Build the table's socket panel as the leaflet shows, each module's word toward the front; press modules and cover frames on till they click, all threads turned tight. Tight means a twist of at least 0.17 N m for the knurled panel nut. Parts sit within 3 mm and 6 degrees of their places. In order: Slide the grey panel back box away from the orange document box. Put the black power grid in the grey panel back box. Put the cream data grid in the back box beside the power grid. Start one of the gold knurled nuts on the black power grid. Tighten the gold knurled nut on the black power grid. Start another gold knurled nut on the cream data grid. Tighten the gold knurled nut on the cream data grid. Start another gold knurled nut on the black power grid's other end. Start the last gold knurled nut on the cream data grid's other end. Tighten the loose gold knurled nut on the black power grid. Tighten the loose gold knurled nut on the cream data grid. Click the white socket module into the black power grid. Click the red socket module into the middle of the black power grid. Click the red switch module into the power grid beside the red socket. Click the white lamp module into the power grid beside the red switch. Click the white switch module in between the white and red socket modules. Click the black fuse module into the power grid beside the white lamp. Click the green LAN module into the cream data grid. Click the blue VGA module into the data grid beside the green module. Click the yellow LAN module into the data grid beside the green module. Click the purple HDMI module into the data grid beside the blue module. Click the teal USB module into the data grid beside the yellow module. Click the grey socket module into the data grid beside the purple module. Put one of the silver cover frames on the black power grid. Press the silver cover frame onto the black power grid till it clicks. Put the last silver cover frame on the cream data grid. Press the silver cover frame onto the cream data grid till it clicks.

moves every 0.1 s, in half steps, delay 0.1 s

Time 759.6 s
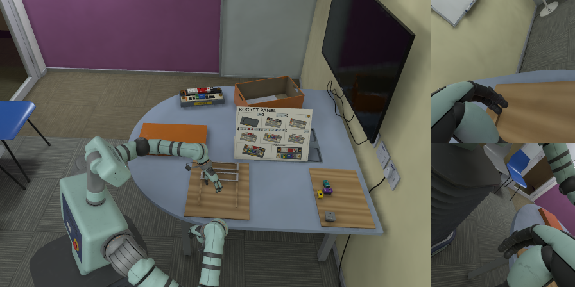C543 R485824446500600500431500572053t513506604i520572605m505572606e486812369 L500831526501600501424500565057t513495604i520426606m506426605e411793557

B502497501
B506493503
B510488505
B514483507
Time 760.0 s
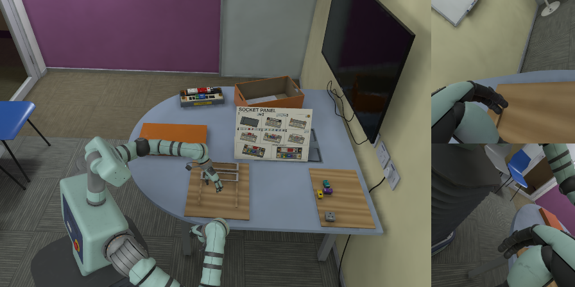C543 R486823447501600500430501572053t513506604i520572605m505572606e488812369 L501831526501600501423501564057t513495604i520426606m506426605e413793556

B519477509
B523473510
B526469512
B529465514
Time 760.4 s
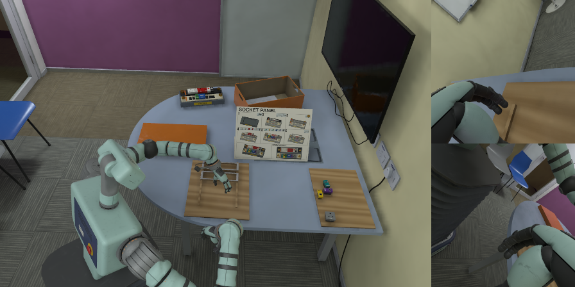C543 R500824446500600500428500570053t513506604i520572605m505572606e502812368 L513831525501600501422500562057t513495604i520426606m506426605e422793553

B533460516
B535457517
B538454518
B541451519
